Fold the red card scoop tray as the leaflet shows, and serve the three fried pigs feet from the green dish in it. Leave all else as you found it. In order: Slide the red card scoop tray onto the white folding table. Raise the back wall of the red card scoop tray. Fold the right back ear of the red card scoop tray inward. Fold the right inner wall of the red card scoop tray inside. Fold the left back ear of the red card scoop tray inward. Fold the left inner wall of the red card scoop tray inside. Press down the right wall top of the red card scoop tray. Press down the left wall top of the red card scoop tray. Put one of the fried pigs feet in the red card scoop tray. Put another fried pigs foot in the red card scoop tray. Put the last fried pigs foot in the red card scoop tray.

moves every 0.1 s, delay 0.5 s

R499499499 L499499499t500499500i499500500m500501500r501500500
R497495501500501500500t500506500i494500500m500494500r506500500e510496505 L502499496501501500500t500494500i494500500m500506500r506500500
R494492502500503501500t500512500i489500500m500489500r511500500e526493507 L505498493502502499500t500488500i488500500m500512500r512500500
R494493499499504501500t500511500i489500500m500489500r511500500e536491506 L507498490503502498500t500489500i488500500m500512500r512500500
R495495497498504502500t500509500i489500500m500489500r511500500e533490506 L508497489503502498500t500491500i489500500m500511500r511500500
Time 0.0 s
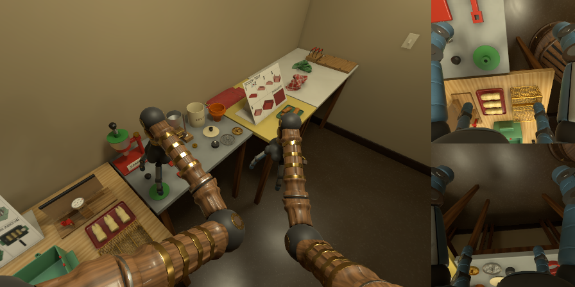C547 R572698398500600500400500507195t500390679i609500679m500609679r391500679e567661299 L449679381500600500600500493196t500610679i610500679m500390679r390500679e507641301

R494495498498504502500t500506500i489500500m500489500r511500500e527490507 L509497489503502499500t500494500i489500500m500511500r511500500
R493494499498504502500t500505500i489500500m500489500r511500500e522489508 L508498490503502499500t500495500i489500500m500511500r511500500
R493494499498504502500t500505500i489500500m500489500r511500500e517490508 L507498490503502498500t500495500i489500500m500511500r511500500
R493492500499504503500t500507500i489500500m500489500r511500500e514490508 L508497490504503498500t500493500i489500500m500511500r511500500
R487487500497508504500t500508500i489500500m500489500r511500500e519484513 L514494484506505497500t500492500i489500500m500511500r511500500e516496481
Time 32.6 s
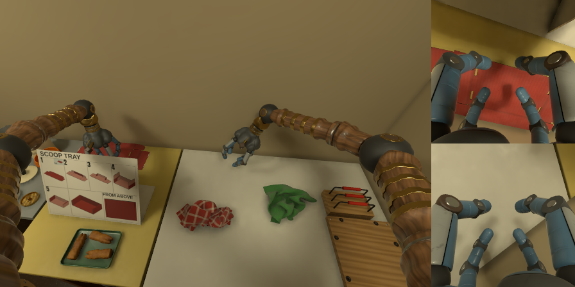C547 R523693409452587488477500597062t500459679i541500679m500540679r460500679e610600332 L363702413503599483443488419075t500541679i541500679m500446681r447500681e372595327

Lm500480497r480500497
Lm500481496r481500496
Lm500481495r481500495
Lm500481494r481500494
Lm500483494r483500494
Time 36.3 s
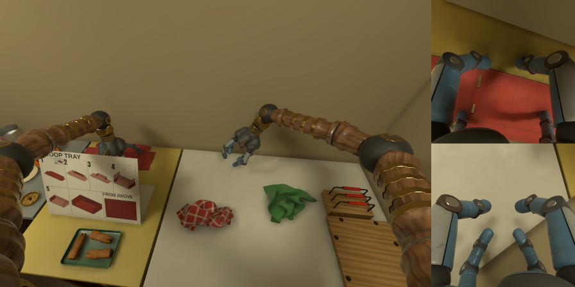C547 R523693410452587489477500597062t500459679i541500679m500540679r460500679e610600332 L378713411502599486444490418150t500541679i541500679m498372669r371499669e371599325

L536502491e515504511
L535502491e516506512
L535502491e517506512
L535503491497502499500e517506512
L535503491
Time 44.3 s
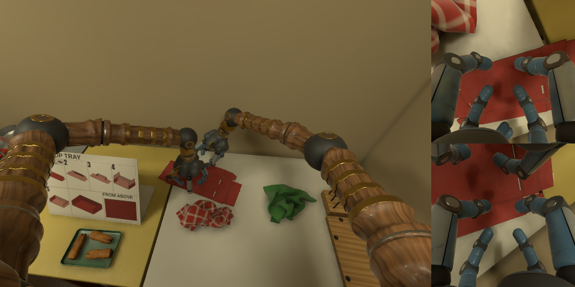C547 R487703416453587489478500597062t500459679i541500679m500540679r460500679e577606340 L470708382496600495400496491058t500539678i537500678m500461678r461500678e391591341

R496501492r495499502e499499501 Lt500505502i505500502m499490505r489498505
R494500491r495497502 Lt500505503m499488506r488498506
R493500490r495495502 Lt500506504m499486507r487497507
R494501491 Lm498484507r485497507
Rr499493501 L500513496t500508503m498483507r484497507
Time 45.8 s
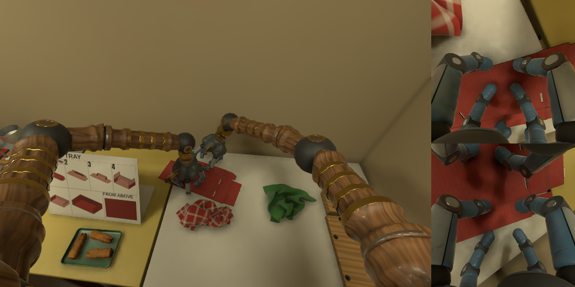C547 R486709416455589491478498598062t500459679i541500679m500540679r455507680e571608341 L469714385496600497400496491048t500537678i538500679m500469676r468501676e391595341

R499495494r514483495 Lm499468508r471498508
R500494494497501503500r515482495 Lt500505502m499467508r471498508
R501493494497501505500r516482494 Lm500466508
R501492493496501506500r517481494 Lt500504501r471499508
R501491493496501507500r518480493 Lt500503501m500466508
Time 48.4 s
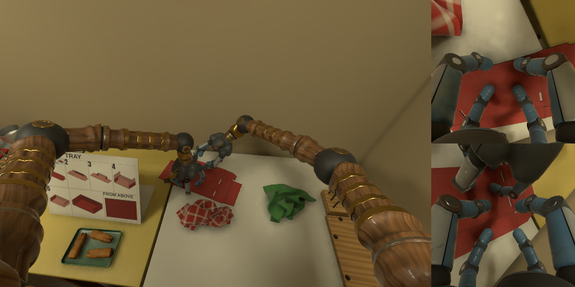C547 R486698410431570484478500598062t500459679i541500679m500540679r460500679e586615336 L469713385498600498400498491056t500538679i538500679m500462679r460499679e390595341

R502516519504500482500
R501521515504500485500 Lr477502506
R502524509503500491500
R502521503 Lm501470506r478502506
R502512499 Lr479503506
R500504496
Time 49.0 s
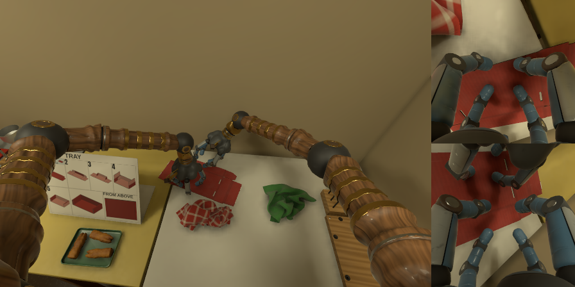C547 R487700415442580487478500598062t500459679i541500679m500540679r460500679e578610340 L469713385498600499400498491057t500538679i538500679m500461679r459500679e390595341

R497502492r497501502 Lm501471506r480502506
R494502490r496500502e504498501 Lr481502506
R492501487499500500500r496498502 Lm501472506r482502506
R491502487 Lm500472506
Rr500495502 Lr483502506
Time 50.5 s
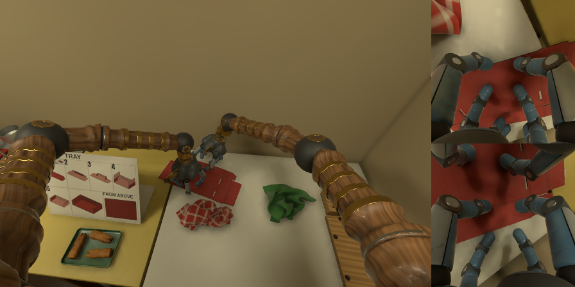C547 R486709416456589491478499598062t500459679i541500679m500540679r455509679e571608341 L469713386498600499400498491059t500538679i538500679m502460679r460501680e389595341

R497499492r514476496 Lm495478506
R497498492r515475495 Lm495479506
R497497492r517474494 Lr488500504
R497498491r518473493 Lm494480506
Rr519472492 Lm493480506
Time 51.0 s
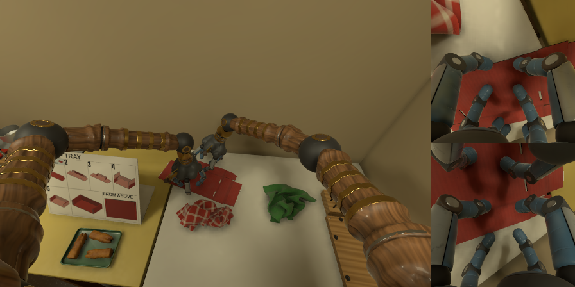C547 R486708415455589492477498597062t500459679i541500679m500540679r453511681e574607341 L469713385498600499400498491059t500538679i538500679m502460679r460501680e389595340

Rr520472491 Lm493481506r489499504
Rr521471490
Rr521471490 Lm492481506r490498504
Rr522471489 Lm491481506
Rr522470488 Lr490497504
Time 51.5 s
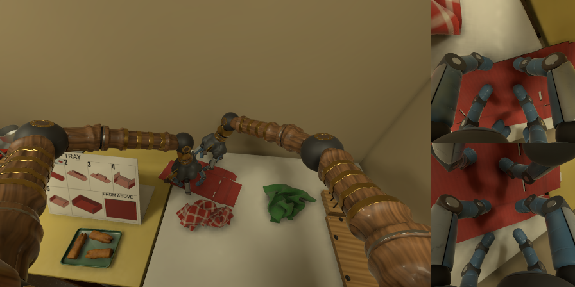C547 R486707414455589492477497597062t500459679i541500679m500540679r453509681e575607341 L469713385498600499400498492058t500538679i538500679m502460679r460501680e389595340

Rr523469488 Lm490481505
Rr523469487 Lm489481505r491497504
Rr523471487 Lm488481505r490496504
Rr523475487 Lm487481506
Rr523476488 Lr489495505
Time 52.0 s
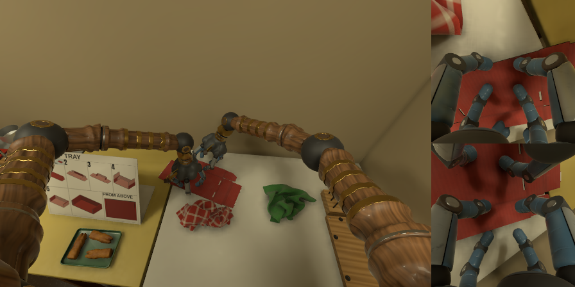C547 R486707415455589492477497597062t500459679i541500679m500540679r455505680e575606341 L469713385498600498400498492057t500538679i538500679m503461679r461502679e389595340

Rr523476488 Lm486481506r489494505
Rr523477489
R492500490r524477489 Lm485481505r489493504
R491498490r524478489 Lm484481505
R491496489496501503500 Lr489492504
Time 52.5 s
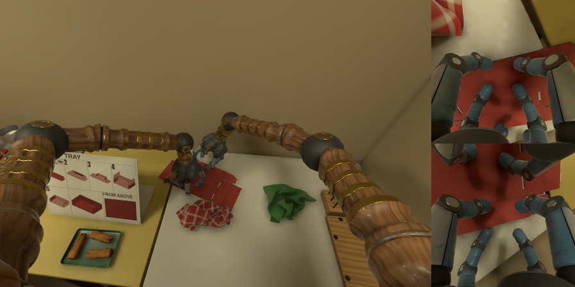C547 R487707415455589492477497597062t500459679i541500679m500540679r457497678e575606341 L469713384498600498400498492057t500538679i538500679m503462679r463502679e389595340

R491496489496501504500r525480489 Lm483481505
R493496489495501506500r526481489
R493496489495501508500r525482489 Lm482482505r489491504
R494496489495502510500r521483490 Lm483482505
R501494496496502510500r492507505
R505492498496501511500r481516510 Lm485484505r491492504
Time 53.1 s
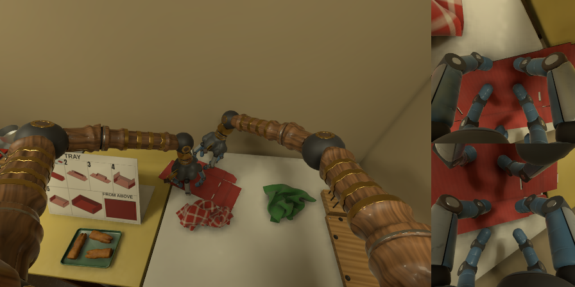C547 R486704415455589492477497597062t500459679i541500679m500540679r458496679e575605341 L469713384498600498400498492057t500538679i538500679m503462679r462502679e389595340

R505494496496500512500r480516509 Lm485485505r492493504
R504494496497500512500r488511504 Lm485486505
R503496494498500510500r494508502e508511494 Lr492492504
R502497496499500506500r497506501 Lm486486505
hold
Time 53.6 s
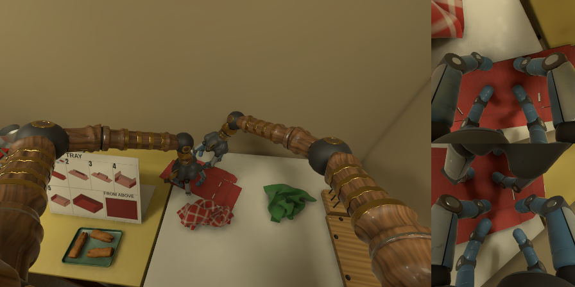C547 R485700412443581487478500597062t500459679i541500679m500540679r476482672e581609340 L469713385499600498400499492059t500538679i538500679m499459679r460500679e390595341

hold
Lm488486504r491491504
R500500501 Lm488487504
R500501505500502495500 Lm489487504
R501502510502505490500 Lm489488504r491490504
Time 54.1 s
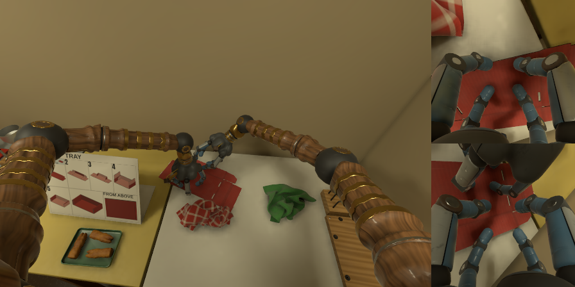C547 R486697410431571485478499598062t500459679i541500679m500540679r460500679e586615336 L469713385499600498400499492058t500538679i538500679m498461679r462501679e389595341

R500505513503505487500 Lm490488504
R501509513503503486500 Lr490490504
R501515512502501487500 Lm491489504
R502519511502501488500
R502521506501500492500 Lm492490504
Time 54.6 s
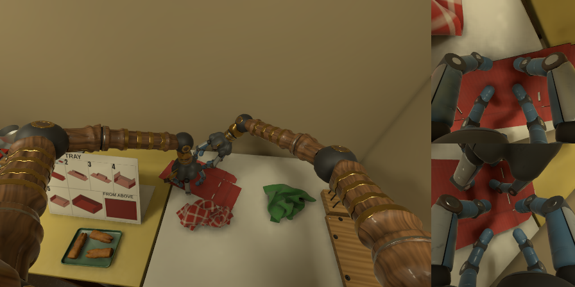C547 R486698412434574486480500598062t500459679i541500679m500540679r459500679e585614337 L469713385499600498400499491058t500538679i538500679m498460679r463501679e389595341

R502519502501500497500
R501513499 Lm492491504r489489503
R500505497 Lm493491504
R498501495e500497501
R496501493r499499500 Lm494491504
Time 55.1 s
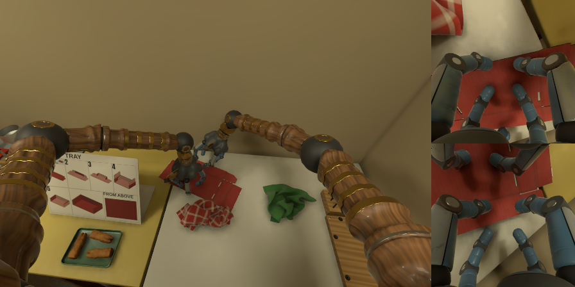C547 R487706418452587492484500599062t500459679i541500679m500540679r459500679e575608341 L469713385499600498400499491058t500538679i538500679m498460679r463501679e390595341

R496500493
R496500493
R497499495r500496500 Lm495491505r489492504
R498497496
R499496497r502495500 Lm496491505r489493504
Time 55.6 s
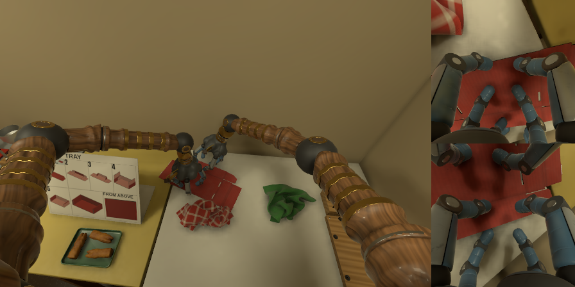C547 R486710417453588493484500599062t500459679i541500679m500540679r460501679e572609341 L469713385499600498400499491057t500538679i538500679m498461679r462499678e389596341

R500495498 Lm496491505
R500495498r503496499 L499516497
R500494498r505496499 Lm497491505r489494505
R500494498r505496498
R500494498499500502500r506496498
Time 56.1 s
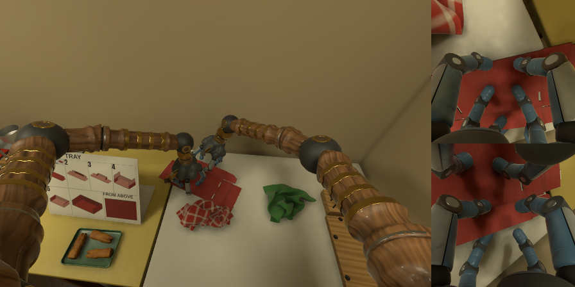C547 R485709415453588493484500599062t500459679i541500679m500540679r457501679e574608341 L469713385499600498400499491057t500538679i538500679m498462679r462498678e390595340

R500492497499500504500 Lm497491505r489495505
R501490495499500506500r507497498 Lm498491504
R501489493498500508500r508497497 Lr489496504
R502489492498500510500
R501490492498500510500r510496496
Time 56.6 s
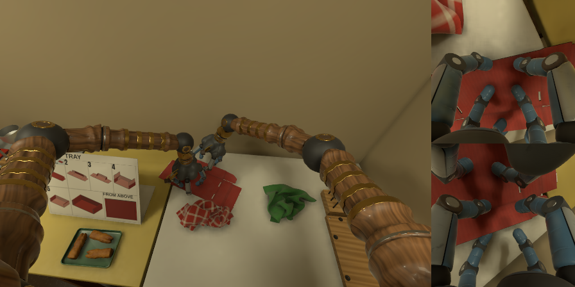C547 R485707414453588493484500599062t500459679i541500679m500540679r456500680e576607341 L469713385499600498400499491056t500538679i538500679m499462679r462498679e390595340

R501490492498501510500r511495496 Lr488497504
R501493492498501509500e511511493 Lm498491505r488497505
R501495493498500509500r512495496e507511494 Lm499491505
R500497495498500506500r511495496 Lr488497505
R500499497r511495496 Lr487498505
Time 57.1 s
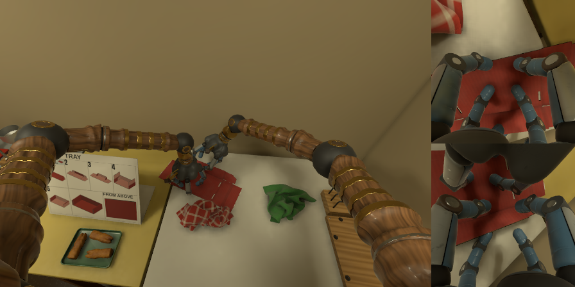C547 R484702411441580491484499599062t500459679i541500679m500540679r455501680e584611338 L469713385499600498400499491056t500538679i538500679m499462679r463498679e390595340

Rr510495496
Lm499490504
Lm500489504
Lr487498505
Rr508494497 L500500500500500500500
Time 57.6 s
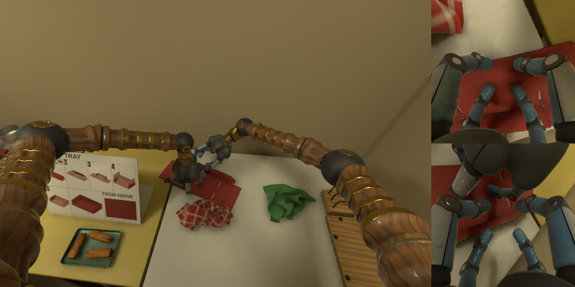C547 R484698408430571489484500599062t500459679i541500679m500540679r459501679e590616334 L469713385499600498400499491056t500538679i538500679m499463679r463499679e389595340

Lr486499505
hold
Rr505497498 Lm500497501r493500502
Lm500498501r494501501
Rr504498499 L501499498500500500500m501500500r495501501
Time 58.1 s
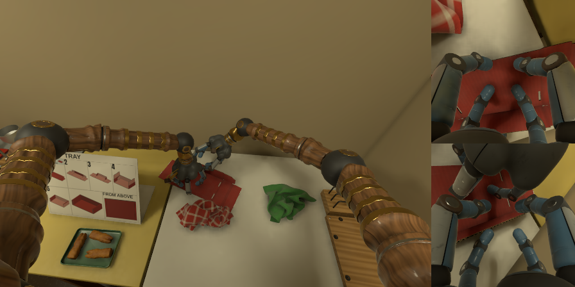C547 R484698408430571489484500599062t500459679i541500679m500540679r460501678e590616334 L469713385499600499400499491056t500538679i538500679m499462679r463498679e389595340

Rr503498499 Lm501501500r496501500
Rr502499500 Lm501503499r499501500
Rr497502501 Lm500505498r505501498
Rr495503502 L501499499m500505497r508501497
R501499499r495503502 Lt500501500i501500500m500502498
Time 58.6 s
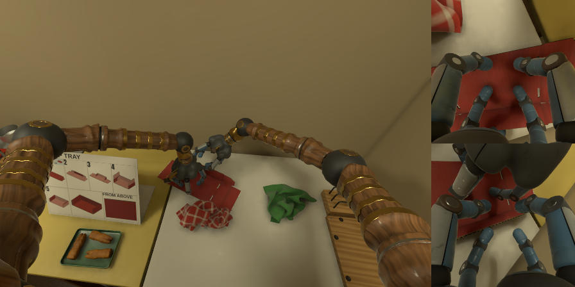C547 R484698407430571489484500599062t500459679i541500679m500540679r462498677e591615333 L469712385499600499400499491062t500538679i538500679m499457682r456499681e388595339

R505491502501500496500 Lt500503500i503500500m500499499r502500499
R511480506502500491500
R510481506502500491500
R505492502 Lr499500500
R501499499
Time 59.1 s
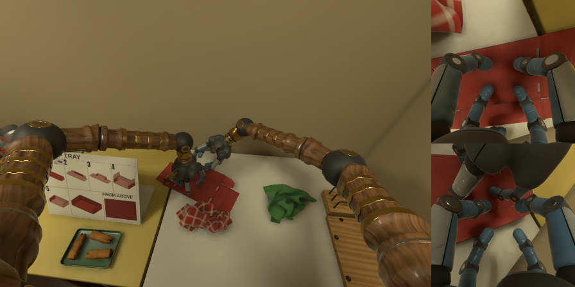C547 R484698407430571489484500599062t500459679i541500679m500540679r462499678e591615333 L469712384500600499400500491057t500538679i538500679m500461679r459500680e388595338

hold
hold
hold
hold
R501499497
